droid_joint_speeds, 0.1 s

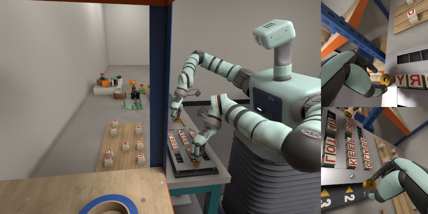R joints 118 72 -102 117 94 -43 43, 532 -115 78, 0 -1 -100, 70 71 0, 11, tips 13 23 104, 14 56 105, 6 38 53. L joints 91 59 -67 122 111 -140 170, 519 173 65, 0 0 -100, -78 -63 0, 20, tips 13 -17 104, 13 -62 105, 5 -37 62. Torso joints 137. Base. Camera 744 680 470, -15 -92 -37, -99 16 2

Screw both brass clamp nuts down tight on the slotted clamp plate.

[0.06, -0.24, 0.04, 0.11, -0.27, -0.03, 0.49, 1.00, 0.000, 0.000, 0.000, 0.000, 0.000, 0.000, 0.000, 0.000, 0.000, 0.01, 0.00, -0.01, 0.00, 0.01, 0.00, 0.01, 0.75, 0.000, 0.000, 0.000, 0.000, 0.000, 0.000, 0.000, 0.000, 0.000, 0.000, 0.000, 0.000, 0.00]
